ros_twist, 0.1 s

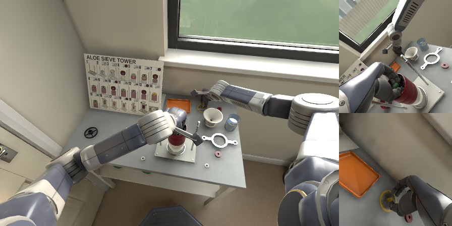R 660 -254 44, 0 0 -100, 100 -8 0, 21, tips 15 29 124, 24 65 125, 7 65 125, -10 40 66, -22 39 59. L 419 -69 185, 11 -4 -99, -86 50 -12, 14, tips 15 -32 124, 24 -59 124, 6 -62 126, -10 -43 56, -22 -42 51. Base. Head -5 52. Camera 106 -7 683, 62 -6 -78, -9 -100 0

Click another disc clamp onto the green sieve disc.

right_twist: {linear: {x: 0.004, y: -0.003, z: -0.003}, angular: {x: 0.00, y: 0.00, z: 0.00}}
right_gripper: {position: 0.021}
right_thumb: {thumb_x: 0.000, thumb_y: 0.000, thumb_z: 0.000}
right_index: {index_x: 0.000, index_y: 0.000, index_z: 0.000}
right_middle: {middle_x: 0.000, middle_y: 0.000, middle_z: 0.000}
right_ring: {ring_x: 0.000, ring_y: 0.000, ring_z: 0.000}
right_little: {little_x: 0.000, little_y: 0.000, little_z: 0.000}
left_twist: {linear: {x: 0.003, y: -0.002, z: 0.043}, angular: {x: 0.00, y: 0.00, z: 0.00}}
left_gripper: {position: 0.000}
left_thumb: {thumb_x: 0.000, thumb_y: 0.000, thumb_z: 0.000}
left_index: {index_x: 0.000, index_y: 0.000, index_z: 0.000}
left_middle: {middle_x: 0.000, middle_y: 0.000, middle_z: 0.000}
left_ring: {ring_x: 0.000, ring_y: 0.000, ring_z: 0.000}
left_little: {little_x: 0.000, little_y: 0.000, little_z: 0.000}
cmd_vel: {linear: {x: 0.000, y: 0.000}, angular: {z: 0.00}}
head: {pan: 0.00, tilt: 0.00}
